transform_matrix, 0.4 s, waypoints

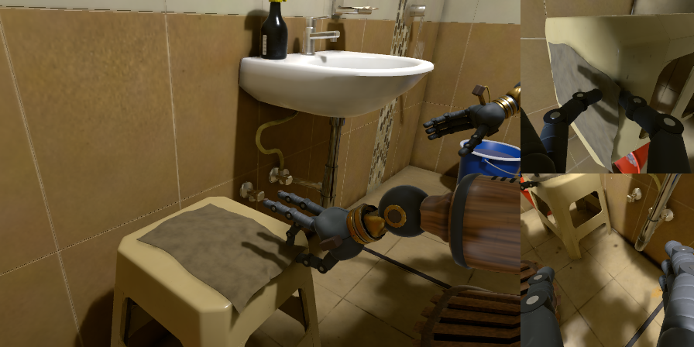R 325 -262 593, 57 61 -55, 76 -64 7, 126, tips 0 -75 145, 23 74 147, 0 74 147, -23 74 147. L 415 278 478, 76 4 -64, -64 -4 -76, 17, tips 0 21 145, 23 -102 129, 0 -13 147, -23 -103 129. Camera 102 745 881, 61 -68 -41, -74 -67 3
right matrix: 0.307 0.765 0.566 0.325 0.463 -0.640 0.613 -0.262 0.831 0.074 -0.551 0.593; gripper: 0.126; thumb: 0.000 -0.075 0.145; index: 0.023 0.074 0.147; middle: 0.000 0.074 0.147; ring: -0.023 0.074 0.147
left matrix: 0.053 -0.644 0.763 0.415 -0.999 -0.036 0.039 0.278 0.002 -0.764 -0.645 0.478; gripper: 0.017; thumb: 0.000 0.021 0.145; index: 0.023 -0.102 0.129; middle: 0.000 -0.013 0.147; ring: -0.023 -0.103 0.129

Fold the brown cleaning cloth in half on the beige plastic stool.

left matrix: 0.053 -0.644 0.764 0.412 -0.999 -0.036 0.039 0.278 0.002 -0.765 -0.645 0.475; gripper: 0.002; thumb: 0.000 0.014 0.145; middle: 0.000 -0.005 0.147
